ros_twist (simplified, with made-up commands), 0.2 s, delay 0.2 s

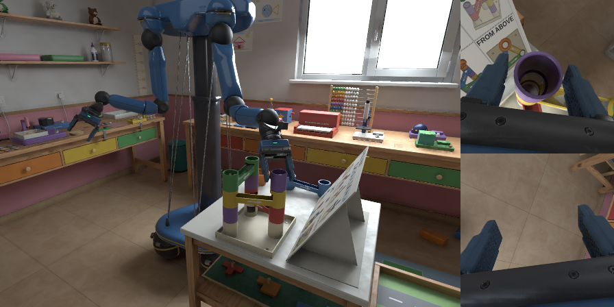R 453 -430 204, 53 -31 -79, 42 -72 56, 94. L 563 674 218, 64 41 -65, 54 -84 0, 68. Base. Camera 1299 874 543, -85 -42 -32, -45 89 0

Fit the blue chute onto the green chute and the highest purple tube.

right_twist: {linear: {x: 0.000, y: 0.000, z: 0.000}, angular: {x: 0.00, y: 0.00, z: 0.00}}
right_gripper: {position: 0.094}
left_twist: {linear: {x: -0.020, y: -0.012, z: 0.045}, angular: {x: 0.01, y: 0.04, z: -0.02}}
left_gripper: {position: 0.068}
cmd_vel: {linear: {x: 0.000, y: 0.000}, angular: {z: 0.00}}
